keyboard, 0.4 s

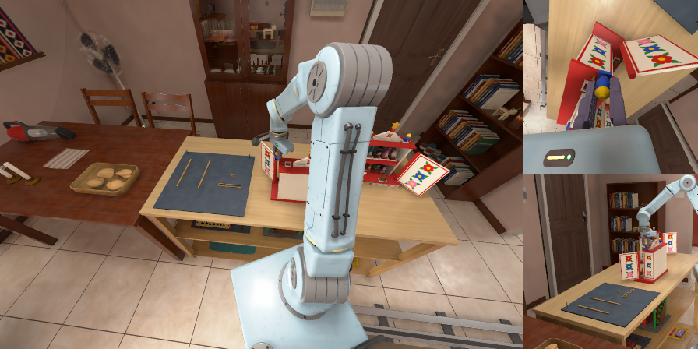R 61 495 547, -1 100 0, -57 0 83, 19. Base. Head -19 49. Camera 771, 0 76 66, 100 0 0

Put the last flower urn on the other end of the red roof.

> d42 r7 s6 e9 x19
